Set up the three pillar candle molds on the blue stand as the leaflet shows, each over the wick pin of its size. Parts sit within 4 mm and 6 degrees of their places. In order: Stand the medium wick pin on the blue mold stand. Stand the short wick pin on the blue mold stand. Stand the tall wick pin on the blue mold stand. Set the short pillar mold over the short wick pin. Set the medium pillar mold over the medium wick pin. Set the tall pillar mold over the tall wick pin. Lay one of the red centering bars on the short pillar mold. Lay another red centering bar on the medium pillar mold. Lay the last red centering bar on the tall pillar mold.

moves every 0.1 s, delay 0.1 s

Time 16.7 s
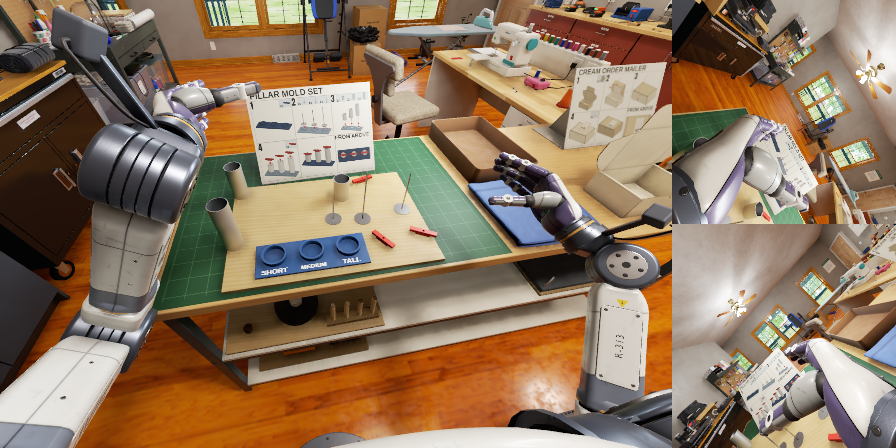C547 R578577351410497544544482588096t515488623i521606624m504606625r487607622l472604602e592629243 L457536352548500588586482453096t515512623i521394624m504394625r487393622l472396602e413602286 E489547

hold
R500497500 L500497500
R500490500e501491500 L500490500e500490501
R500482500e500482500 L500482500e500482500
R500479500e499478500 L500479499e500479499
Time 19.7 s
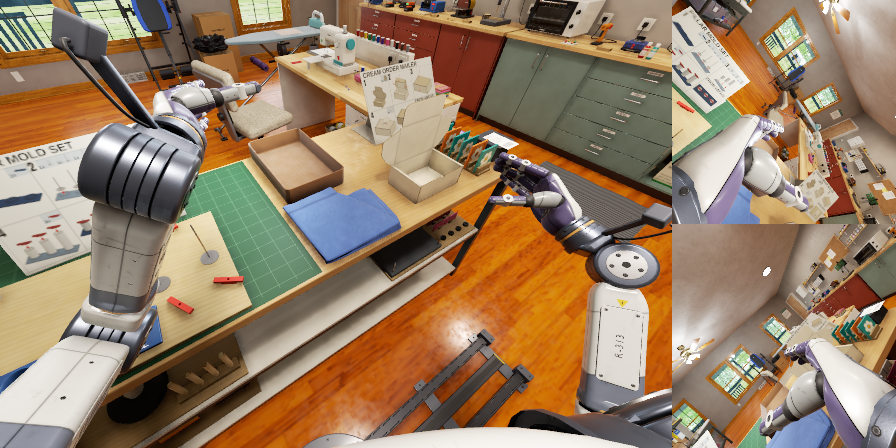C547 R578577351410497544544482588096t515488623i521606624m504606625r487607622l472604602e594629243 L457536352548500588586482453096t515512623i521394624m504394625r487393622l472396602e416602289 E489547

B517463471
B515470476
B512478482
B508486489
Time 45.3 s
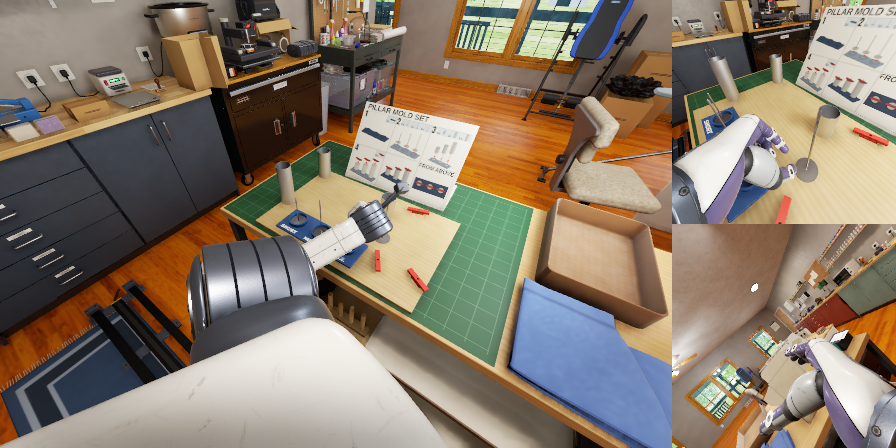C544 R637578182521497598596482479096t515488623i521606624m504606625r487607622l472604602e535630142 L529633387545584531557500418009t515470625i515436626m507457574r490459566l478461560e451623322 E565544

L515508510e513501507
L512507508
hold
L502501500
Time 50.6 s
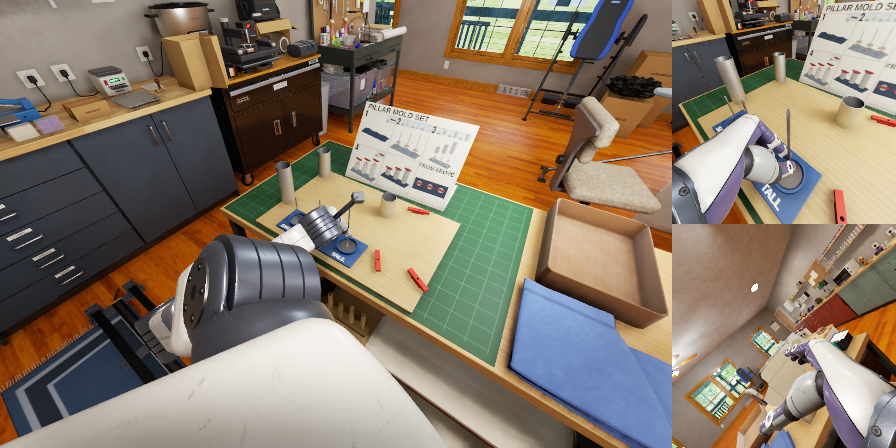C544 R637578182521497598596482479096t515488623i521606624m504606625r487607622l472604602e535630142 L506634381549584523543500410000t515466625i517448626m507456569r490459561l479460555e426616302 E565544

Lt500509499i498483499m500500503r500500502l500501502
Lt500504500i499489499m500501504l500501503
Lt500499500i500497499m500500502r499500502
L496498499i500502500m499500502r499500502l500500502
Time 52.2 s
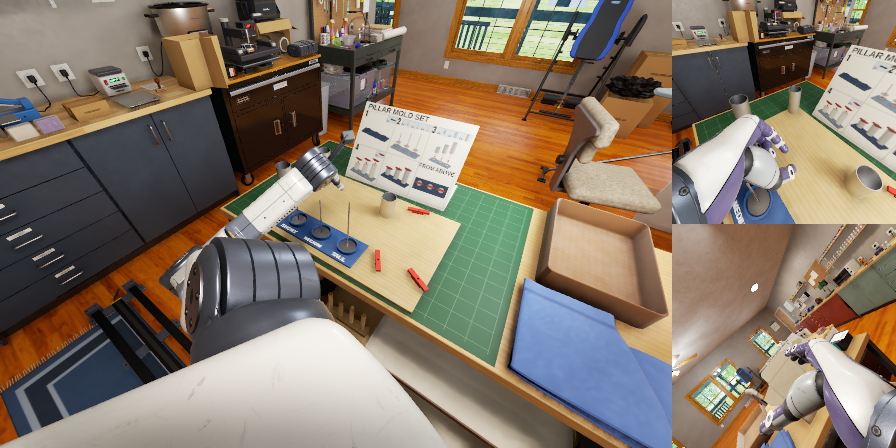C544 R637577182521497598596482479096t515488623i521606624m504606625r487607622l472604602e536630142 L501612409549580535558500419009t515470624i515436625m506457574r490459566l478461559e430608324 E565544

L544506515502494498500e531495531
L549506504502494499500e534497528
L549508498501494499500e536500523
L546514496501495498500e536504516
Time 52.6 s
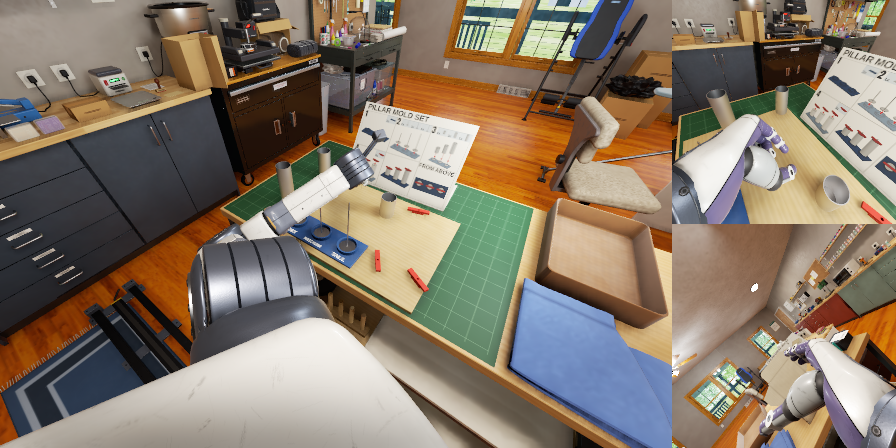C544 R637578182521497598596482479096t515488623i521606624m504606625r487607622l472604602e535630142 L522615415547578542566500425009t515470624i515436625m506456574r490459566l478461559e448607340 E565544

L539523496501496498500e532509507
L528527497501497499500e524512500
L515526498500498499500e514510496
L505519499500499499500
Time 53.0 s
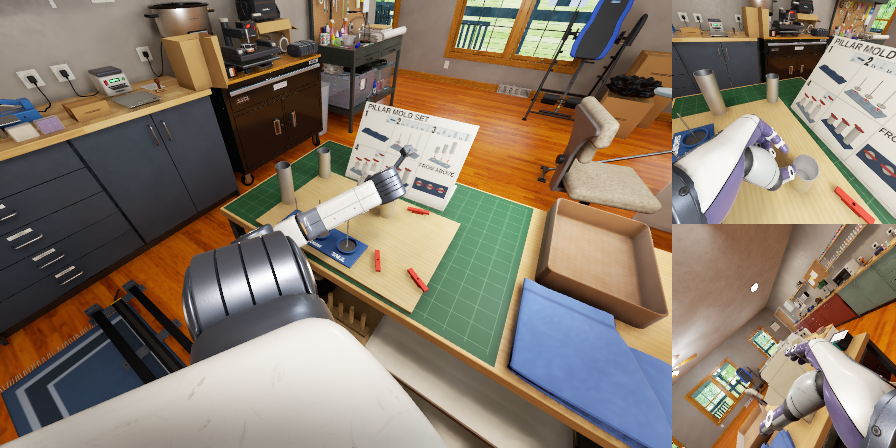C544 R637578182521497598596482479096t515488623i521606624m504606625r487607622l472604602e535630142 L535624414545577545570500429009t515471624i515436625m506457574r490459566l478461559e457610341 E565544

L501508499
hold
L500500500
hold
Lt500501500i500498501m500500501
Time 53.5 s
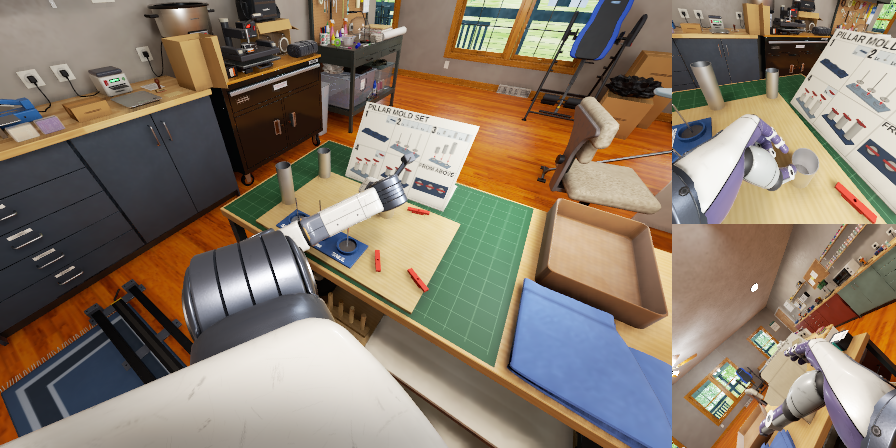C544 R637578182521497598596482479096t515488623i521606624m504606625r487607622l472604602e535630142 L535628414546576545571500429009t515471624i515436625m506457574r490459566l478461559e458612340 E565544

Lt500510502i500488503m500499510
Lt500524502i502475502m498486535
Lt500534500i504470500m498463547
Lt500532497i507472497m500445537
Li506482496m502456516
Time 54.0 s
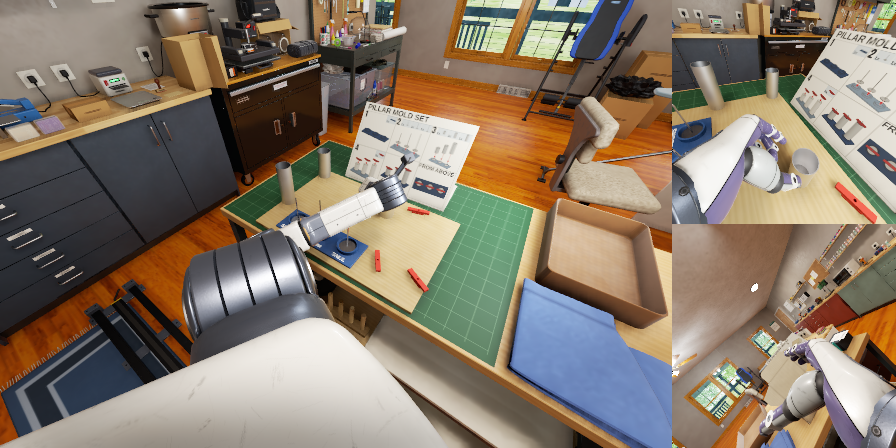C544 R637578182521497598596482479096t515488623i521606624m504606625r487607622l472604602e535630142 L535628414546576545571500429050t515492627i517412628m504444609r490459566l478461559e458612340 E565544

Li505492497m502472502
Lm501487500
Li501497499
hold
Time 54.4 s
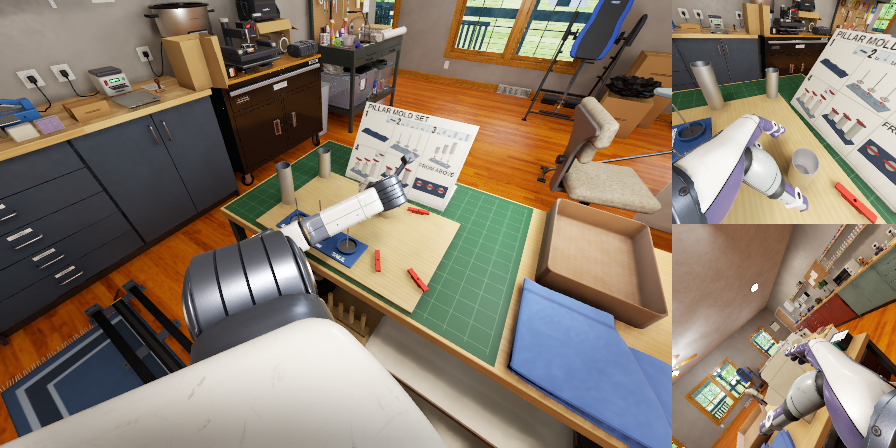C544 R637578182521497598596482479096t515488623i521606624m504606625r487607622l472604602e535630142 L535628414546576545571500429096t515512623i524398626m506395625r490459566l478461559e458612340 E565544

L501501501t500490502i500504500m500506500
L505507504t500483501i500511500m500512499
L509515508t500485501m500511500
L511520511t500491500i500506499m500512500
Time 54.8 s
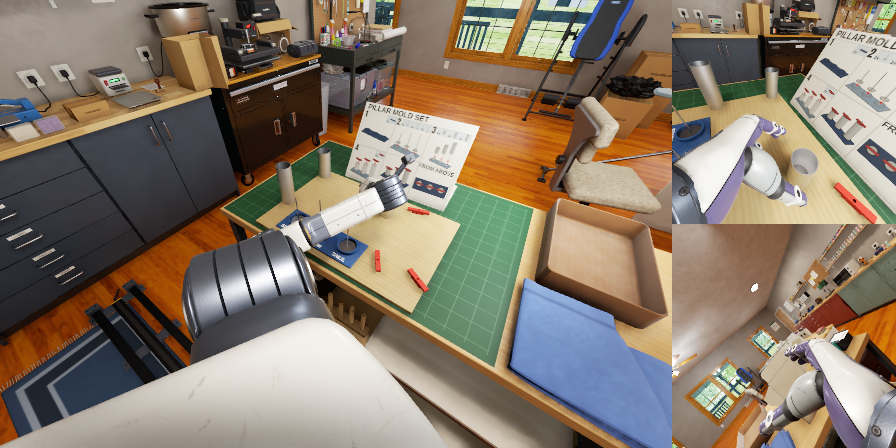C544 R637578182521497598596482479096t515488623i521606624m504606625r487607622l472604602e535630142 L537630416546576545570500429080t515500625i523406627m506403625r490459566l478461559e461613340 E565544

L512520512i500501499m500505500
L510518510i500504500m500505500
L508513508t500496500i500501500m500499500
L504507505t500491500i500502500m500502500r500500498l501500499
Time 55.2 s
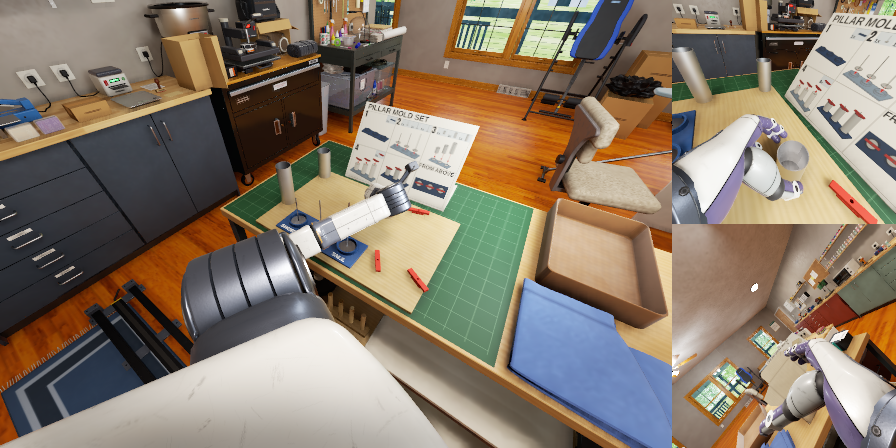C544 R637578182521497598596482479096t515488623i521606624m504606625r487607622l472604602e535630142 L541638420546576545571500429069t515494625i523410625m506410625r490459566l478461559e466614340 E565544

Lt500499500r500501500l501500500
L500500499t500496500i500505500m500505500r500500499l501500499
Lt500505500i500501500m500501500r500500501l500500501
Lt500497500i500504500m500505500
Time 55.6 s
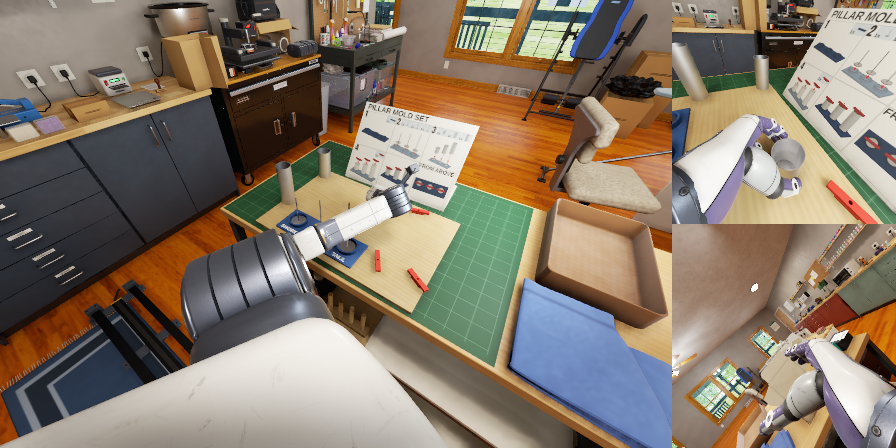C544 R637578182521497598596482479096t515488623i521606624m504606625r487607622l472604602e535630142 L542639421546576545571500429061t515489625i523413626m506413625r490460565l479461559e467615340 E565544

Li500504500m500505500
Lt500497500
Lt500497500i500505500m500505500
Lt500497500i500505500m500505500
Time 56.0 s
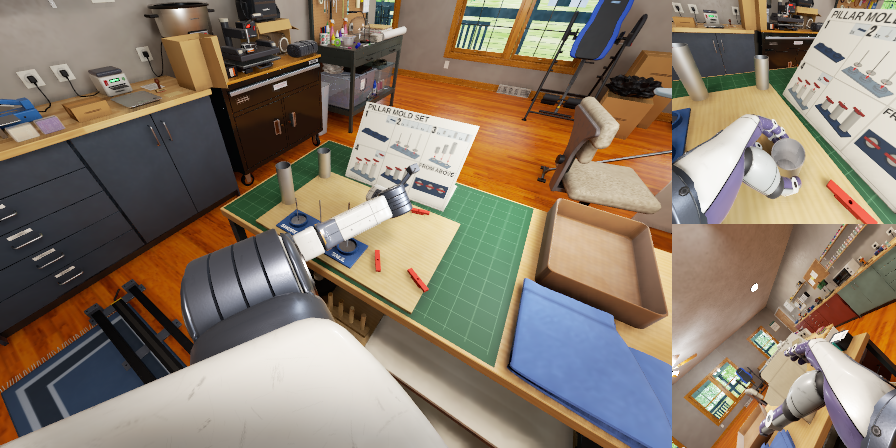C544 R637578182521497598596482479096t515488623i521606624m504606625r487607622l472604602e535630142 L542639421546576545571500429055t515488625i523417626m506418625r490460566l478461560e467615340 E565544

Li500505500m500505500
Lt500496500i500505500m500505500
Lt500501500i500505500m500505500
Li500505500m501500500
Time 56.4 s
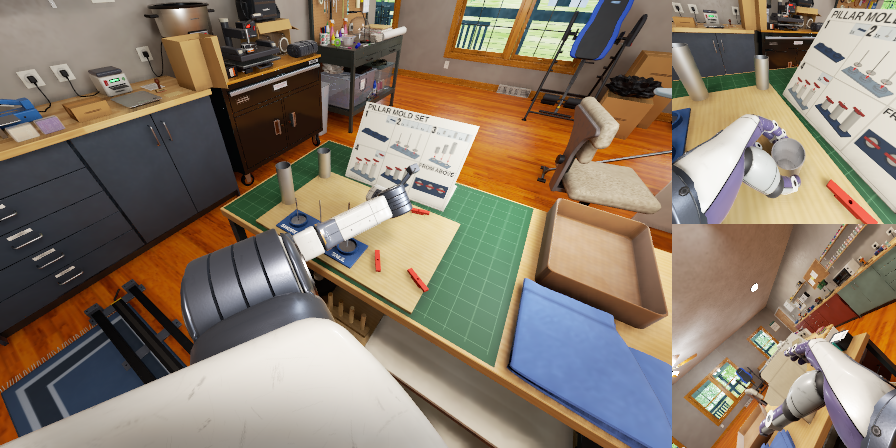C544 R637578182521497598596482479096t515488623i521606624m504606625r487607622l472604602e535630142 L542639421546576545571500429048t515486625i523424626m506423626r490460566l478461560e467615340 E565544

Lt500496499i500501499m500501499
Lt501488499i500501500m500503499r500500498l501500498
Lt501484497i500504499m500506498r500500497
L500498500t501486498l501500497
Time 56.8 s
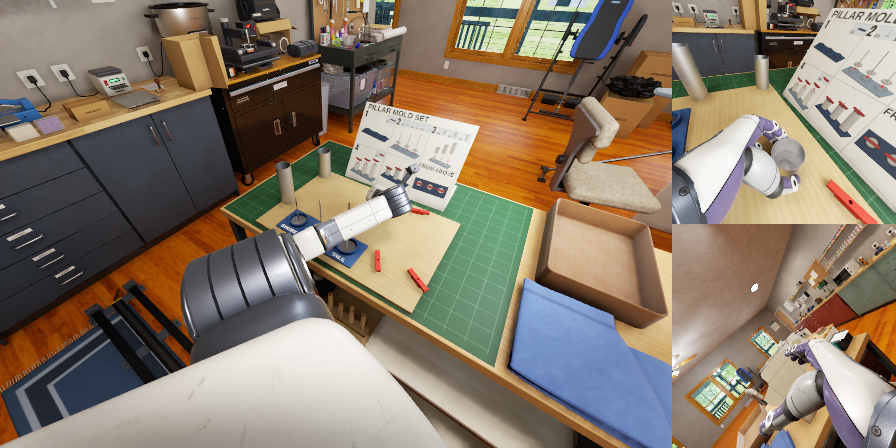C544 R637578182521497598596482479096t515488623i521606624m504606625r487607622l472604602e535630142 L542639421546576545571500429046t515485624i524424625m506423625r490460565l479461559e467615340 E565544

L498489500i499508499m500508498r500500497e497495505
L494479500r500500497l501500498e493491507
L482473498l500500498e482490505
L469471495t500487498r500500497l500500498e471489502
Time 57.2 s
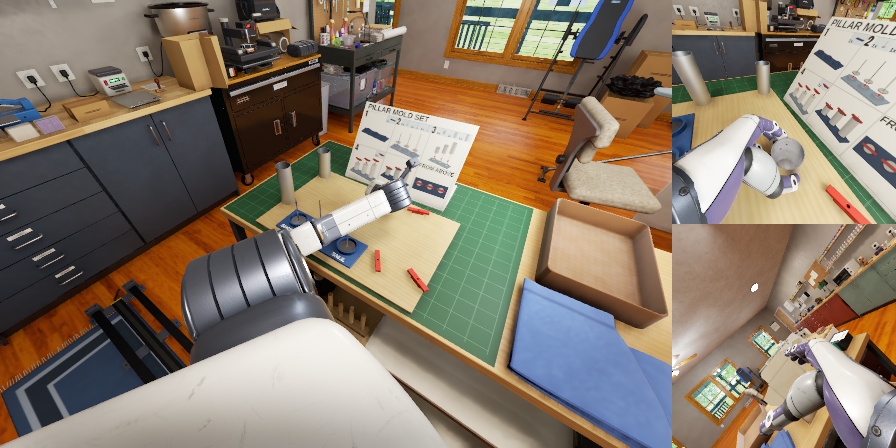C544 R637578182521497598596482479096t515488623i521606624m504606625r487607622l472604602e535630142 L540634421546576545571500429045t515484624i524425625m506424625r490460562l479460556e465613341 E565544

L459472494e463488498
L456475494r500499497l500499498e461489493
L454478494e462492487
L452481493e464496482
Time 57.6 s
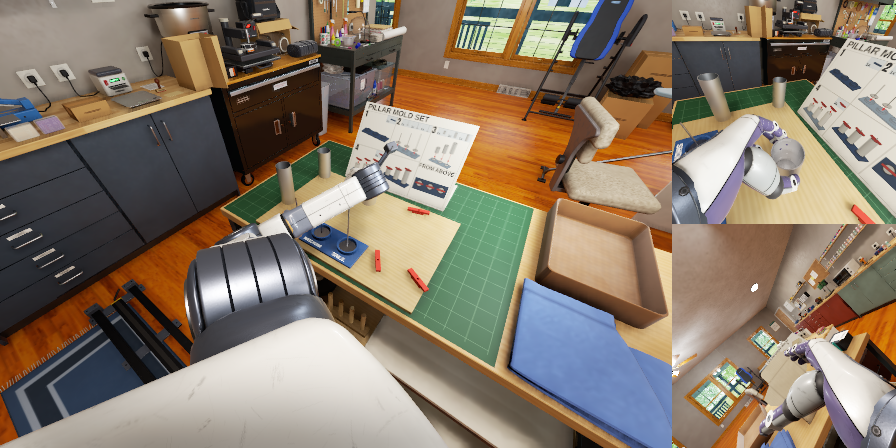C544 R637578182521497598596482479096t515488623i521606624m504606625r487607622l472604602e535630142 L520620418546576545570500429045t515484624i524425625m506424625r490459558l478460553e446607338 E565544

L451484493t501486498r500499498l500499498e466499478
L451486493e469500475
L451487493e472501472
L450487493r500499499e475501471
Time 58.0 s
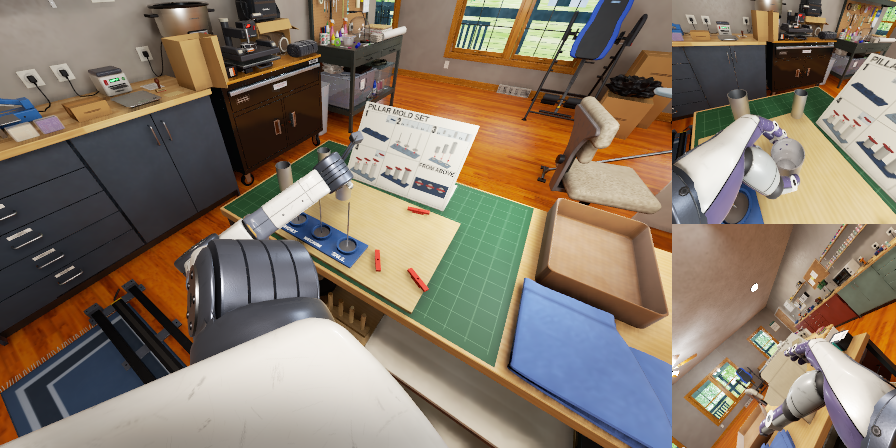C544 R637577182521497598596482479096t515488623i521606624m504606625r487607622l472604602e535630142 L498614414546576545570500429045t515484624i524425625m506424625r490458557l478459551e432607327 E565544

L451487493e477501471
L450488493e479500471
L452489493e481499472
L456492494e484498474
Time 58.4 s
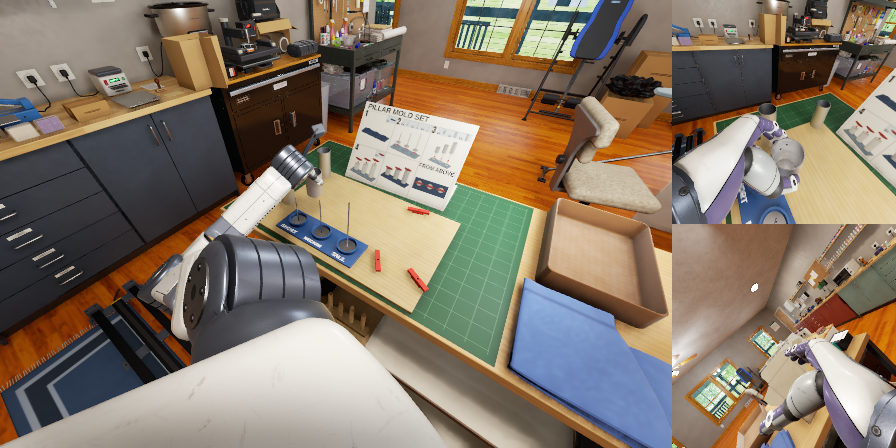C544 R637577182521497598596482479096t515488623i521606624m504606625r487607622l472604602e535630142 L476608411546576545570500429045t515484624i524425625m506424625r490458556l478459551e422607314 E565544

L468499495e489500478
L481506497
L492506499
hold
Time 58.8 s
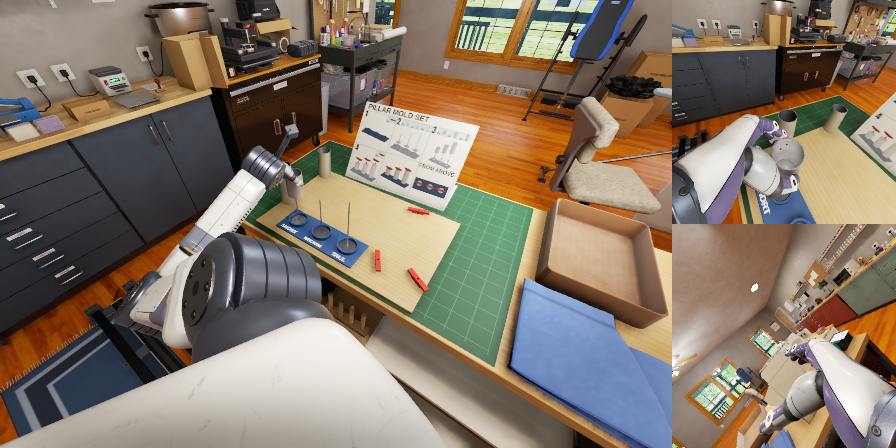C544 R637577182521497598596482479096t515488623i521606624m504606625r487607622l472604602e535630142 L466609410546576545570500429045t515484624i524425625m506424625r490458556l478459551e419607308 E565544

L500500500
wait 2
L500501501499500502500
L500503502498500503500
L500506501
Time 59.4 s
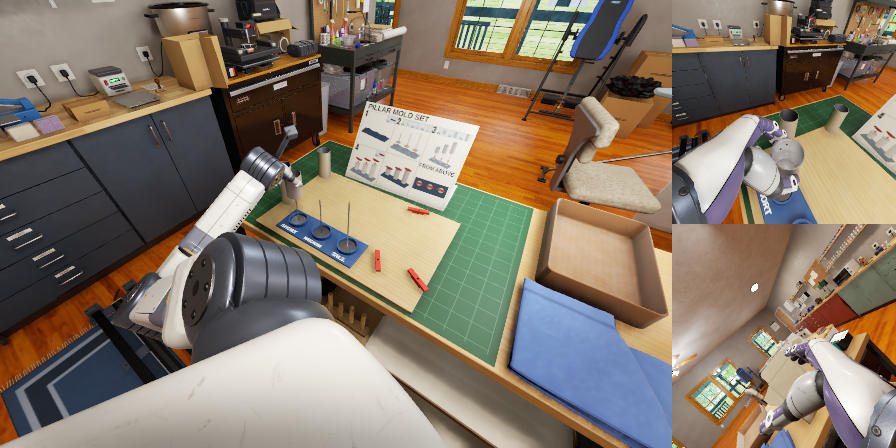C544 R637578182521497598596482479096t515488623i521606624m504606625r487607622l472604602e535630142 L466610410544578545570500429045t515484624i524425625m506424625r490458556l478459551e419607308 E565544

L500509500
L500510500t502486499r499499500
L500510500
L500514500
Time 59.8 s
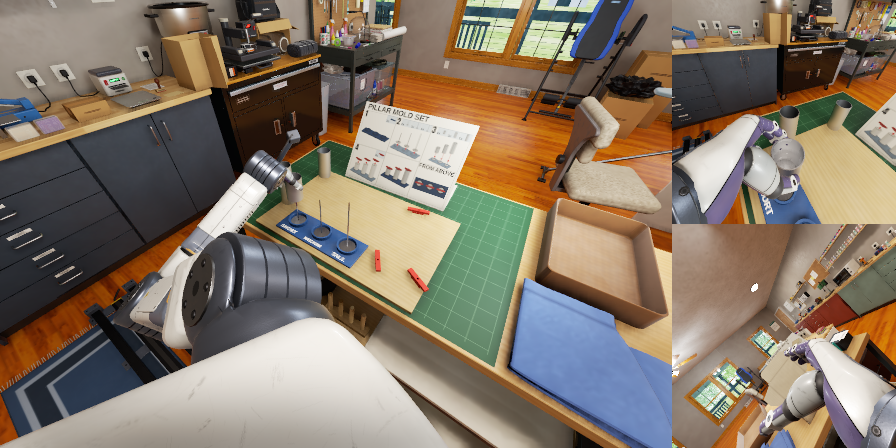C544 R637577182521497598596482479096t515488623i521606624m504606625r487607622l472604602e535630142 L466614410544578544571500429045t515485624i524425625m506424625r490457556l478459551e420608306 E565544

L500521500e501504492
L500527499e502506490
L500530499e504508489
L500529500e505509491
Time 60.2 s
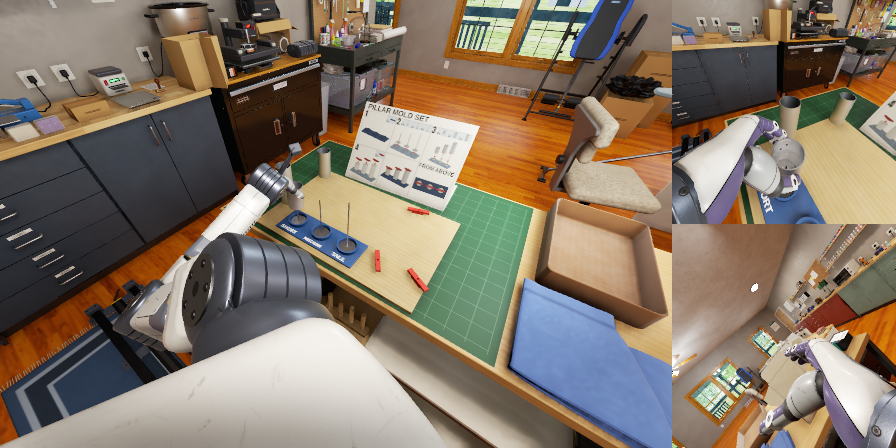C544 R637578182521497598596482479096t515488623i521606624m504606625r487607622l472604602e535630142 L466624410544578544570500429045t516485625i524425625m506424625r489457556l478459551e421611302 E565544

L500527500e505508492
L500519500
L500513500
L500510500
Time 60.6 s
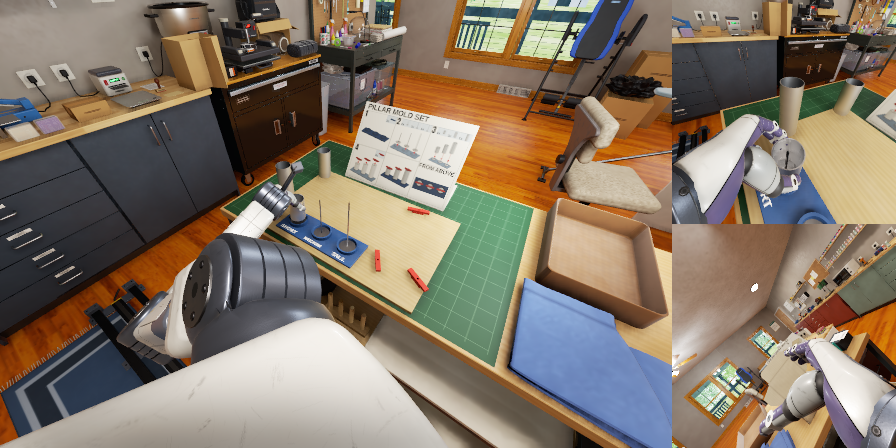C544 R637577182521497598596482479096t515488623i521606624m504606625r487607622l472604602e535630142 L466634410544578544570500429045t516485625i524425625m506424625r489457556l478459551e423614299 E565544

L500509500
L500506500
hold
Lt500486498m500507499
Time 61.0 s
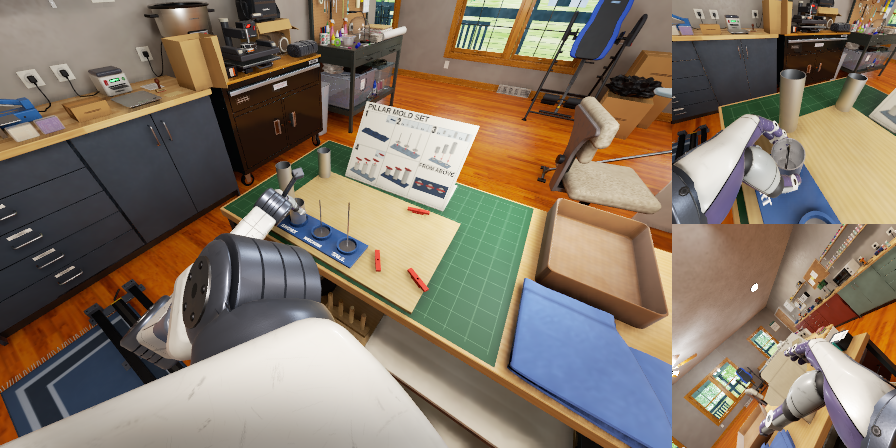C544 R637578182521497598596482479096t515488623i521606624m504606625r487607622l472604602e535630142 L466637410544578544570500429045t516485625i524425625m506424625r489457556l478459551e423615299 E565544

hold
Lt499489498i499505499m500505499
Lt500496500i500502500m500502500
L500501500t500501500i500499500m500499500
Lt500503500i500497500m500497500
Lt500505500i500495500m500495500
Lt500511500i500487500m500488500r500502503l500500503
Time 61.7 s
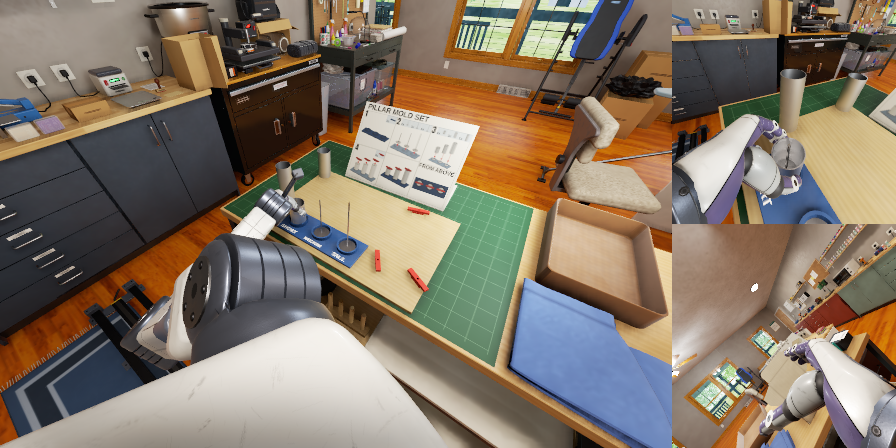C544 R637578182521497598596482479096t515488623i521606624m504606625r487607622l472604602e535630142 L466637410544578544571500429052t516488625i524422625m507421625r489457556l478459551e423615299 E565544

Lt499507500i500490500m500491500r501503504l500501503
Lr500502507l501502506
L499498499l501501503
L496492497r500500504l500500503
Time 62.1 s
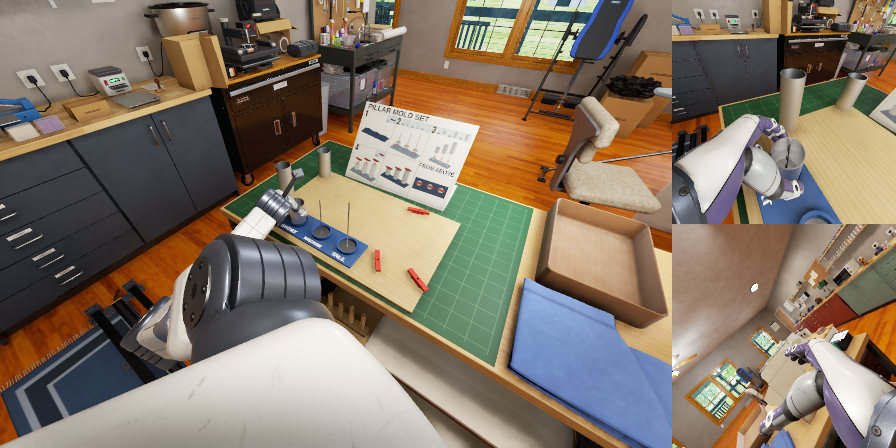C544 R637578182521497598596482479096t515488623i521606624m504606625r487607622l472604602e535630142 L466637410544578544571500429068t515495625i524412626m507412625r490460563l478460556e423615299 E565544

L493485494l500500502
L492478493t500499500r500500502e490490498
L492472496500499500500r500500502e489488503
L497465508500498499500l501500501e494488517
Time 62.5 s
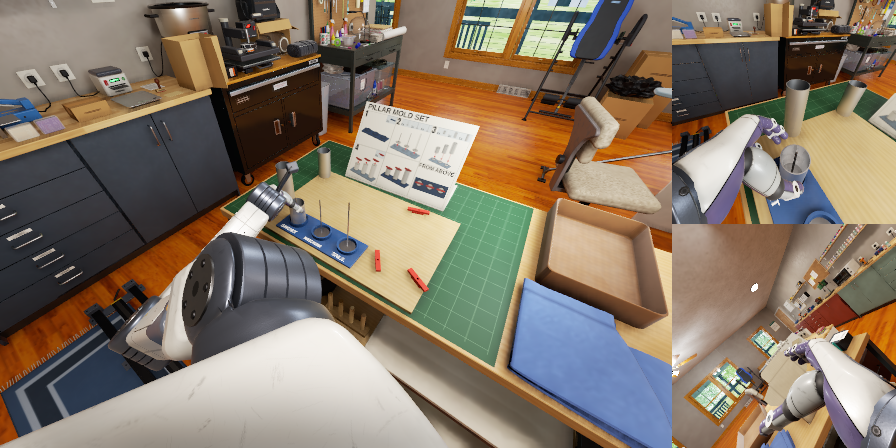C544 R637578182521497598596482479096t515488623i521606624m504606625r487607622l472604602e535630142 L463627408543578545571501430068t515494625i524412626m507412625r490460565l478460558e420611298 E565544

L503462521501498499500e500489530
L507463531502498499500e505488539
L509467536502497498500l500501501e509488542
L511471541502497498500e513487544
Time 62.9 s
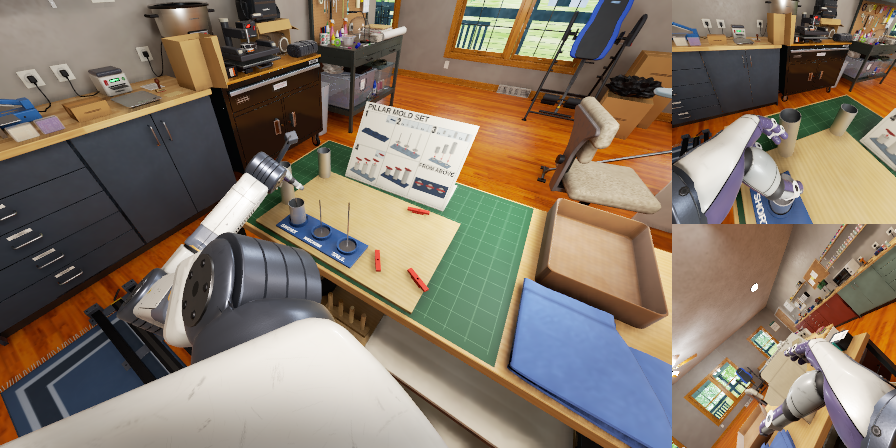C544 R637578182521497598596482479096t515488623i521606624m504606625r487607622l472604602e535630142 L464613418544577547573501432067t515494625i524412626m507412625r490460566l479460559e420607309 E565544

L512476544502496498500e516485543
L513483546502496498500e518484541
L513488547503496498500e519484538
L513495548503496498500e520483535
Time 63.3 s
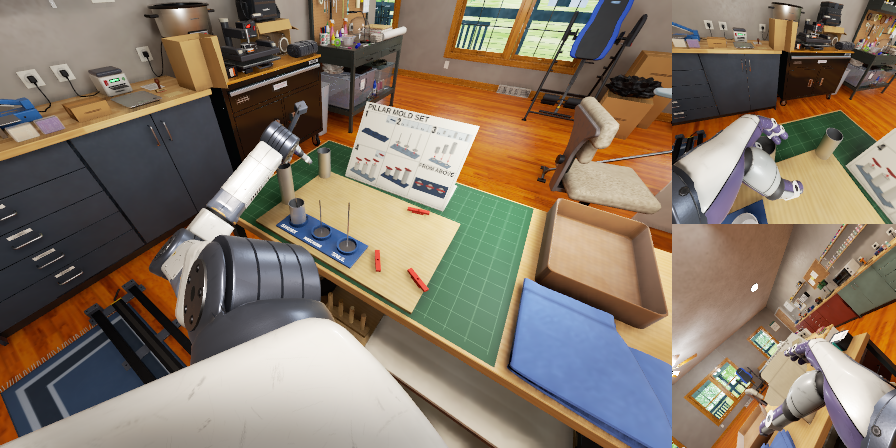C544 R637578182521497598596482479096t515488623i521606624m504606625r487607622l472604602e535630142 L470604437544574551576500436067t515494625i524412626m507412625r490460566l479461560e427601328 E565544

L513503548503496498500e522482533
L513513546503496499500e523484529
L512521543503497499500e523485526
L511527538502497498500
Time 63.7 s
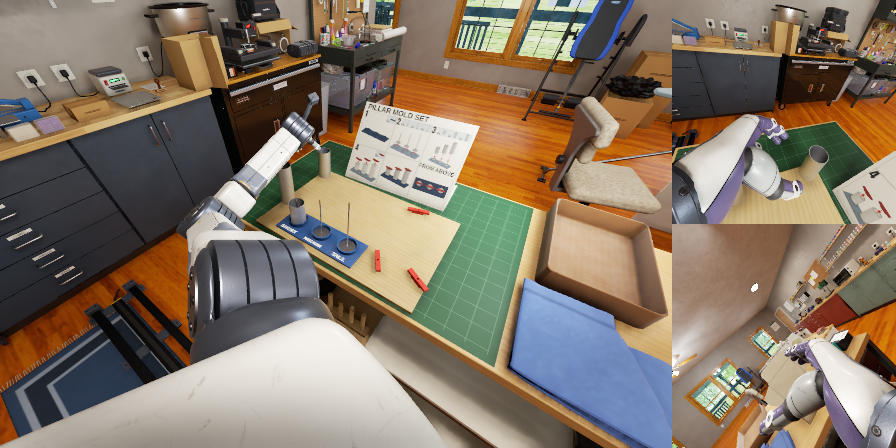C544 R637578182521497598596482479096t515488623i521606624m504606625r487607622l472604602e535630142 L475606458542571557580500440067t515494625i524412626m507412625r490460566l479461560e436593343 E565544

L509531533502497498500
L507528525
L505521517501499500500
L503512508
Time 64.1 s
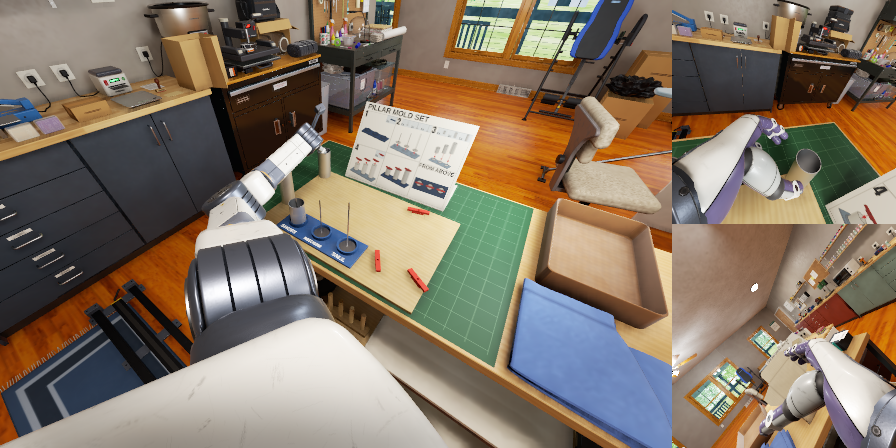C544 R637578182521497598596482479096t515488623i521606624m504606625r487607622l472604602e535630142 L479619473542569560582500443067t515494625i524412626m507412625r490460566l479461560e448589352 E565544

hold
hold
L500501500
hold
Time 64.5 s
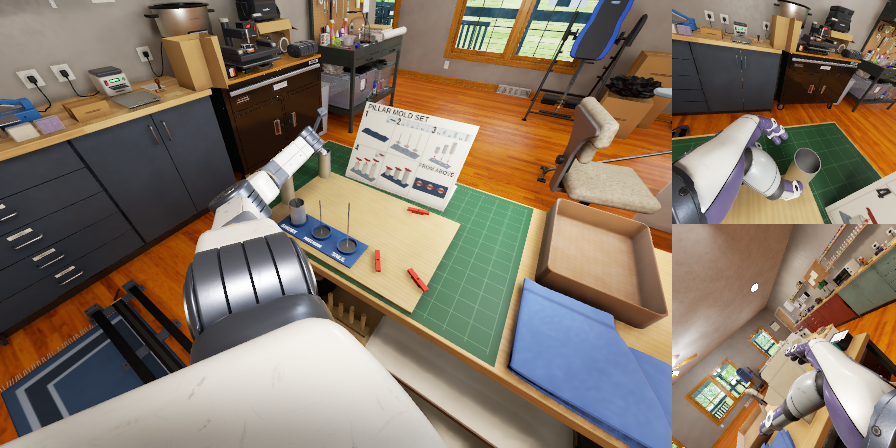C544 R637578182521497598596482479096t515488623i521606624m504606625r487607622l472604602e535630142 L479620473542568560582500443067t515494625i524412626m507412625r490460566l479461560e449589353 E565544

L501502501
L505507506
L509513512
L511517515
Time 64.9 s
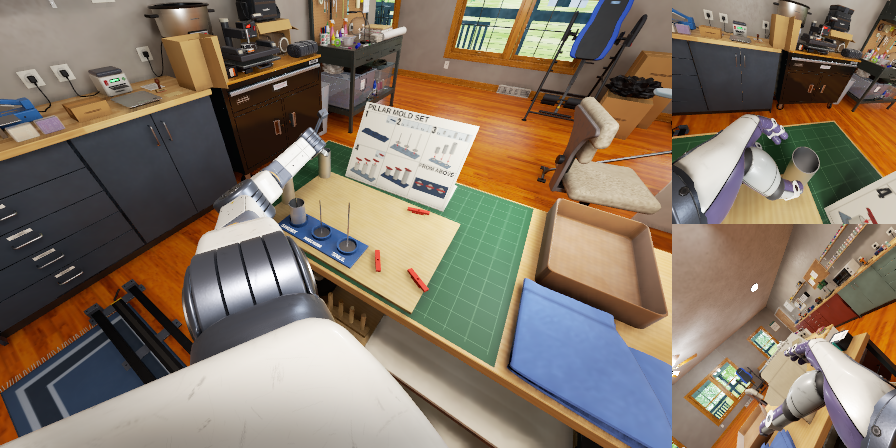C544 R637578182521497598596482479096t515488623i521606624m504606625r487607622l472604602e535630142 L481623476542568560582500443067t515494625i524412626m507412625r490460566l479461560e454589355 E565544

L511518516
L510515514
L508511510
L504506505
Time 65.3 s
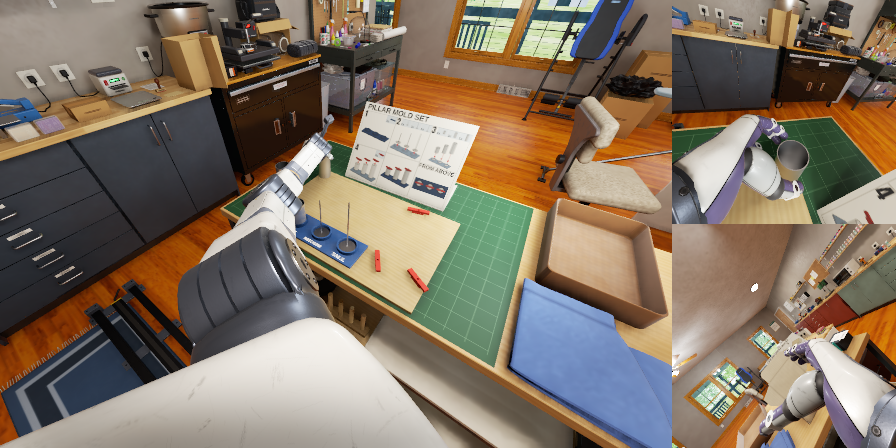C544 R637578182521497598596482479096t515488623i521606624m504606625r487607622l472604602e535630142 L485630482542568560582500443067t515494625i524412626m507412625r490460566l479461560e468589358 E565544

hold
L500501500
hold
hold
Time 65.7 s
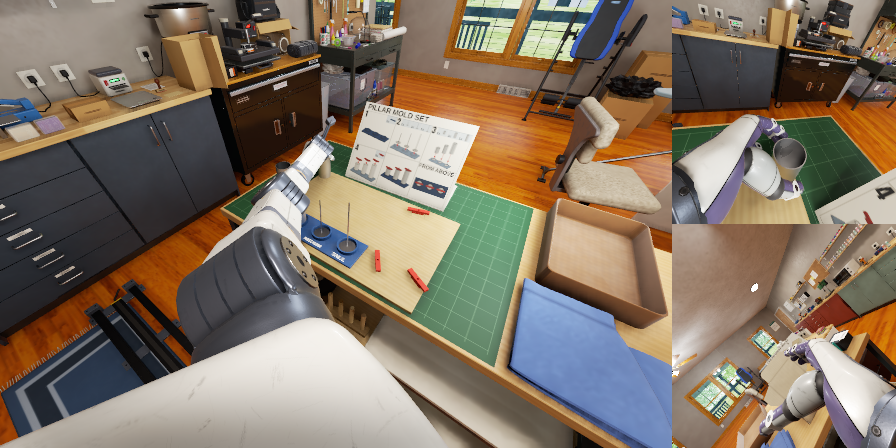C544 R637578182521497598596482479096t515488623i521606624m504606625r487607622l472604602e535630142 L486630482542568560582500443067t515494625i524412626m507412625r490460566l479461560e470589358 E565544

Lt500497500i500504500m500505500
hold
Lt500497500i500505500m500505500
Lt500497500i500505500m500505500
Lt500497500i500505500m500505500
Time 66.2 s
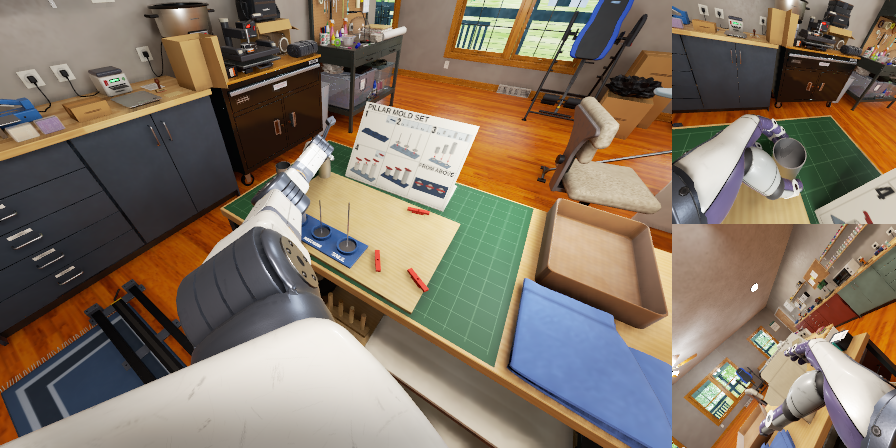C544 R637578182521497598596482479096t515488623i521606624m504606625r487607622l472604602e535630142 L486630482542568560582500443060t515492625i524416626m507417625r490460566l479461560e469589358 E565544

Lt500497500i500505500m500505500
Lt500497500i500505500m500505500
Lt500496500i500505500m500505500
Lt500496500i500505500m500505500
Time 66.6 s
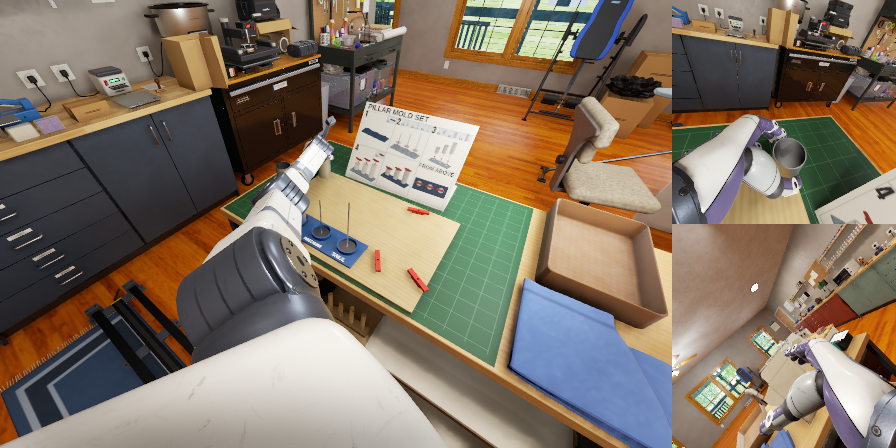C544 R637578182521497598596482479096t515488623i521606624m504606625r487607622l472604602e535630142 L486630482542568560582500443051t515488625i524422626m506423626r490460566l479461560e469589358 E565544

Lt500501500i500505500m500500499
Lt500500499i500501500m500501500
Lt500494499i500502499m500503499r500500499l500500499
Lt501487499i499503499m500506499r500500497l501500497
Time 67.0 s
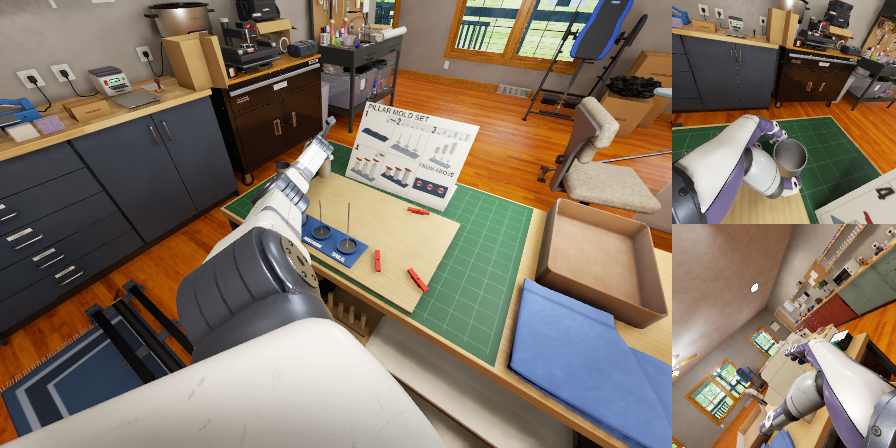C544 R637578182521497598596482479096t515488623i521606624m504606625r487607622l472604602e535630142 L486630482542568560582500443048t515489624i524426626m507424625r490460566l479461560e469589358 E565544

Lt501485499i499506499m500507498
L500498500r500500497l501499497
L500489498i500508499m499509498r500500497l501499497
L500481494r500500497
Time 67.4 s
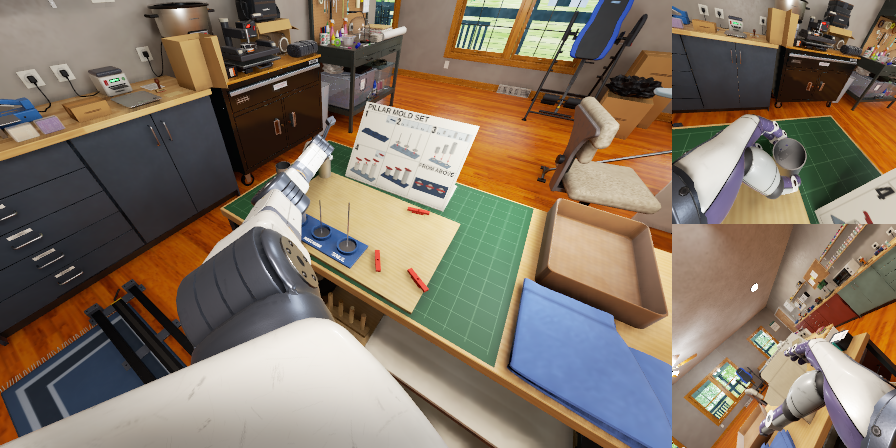C544 R637578182521497598596482479096t515488623i521606624m504606625r487607622l472604602e535630142 L486630482542568560582500443045t515486624i523426625m507425625r490460563l479461556e468589358 E565544

L500480484500501500500r500500497l500500498
L500481475t501486498i499506499r500500497l500500498e466513485
L500481469500502500500e470521480
L500481462500503500500m500507498r500499498l500499498
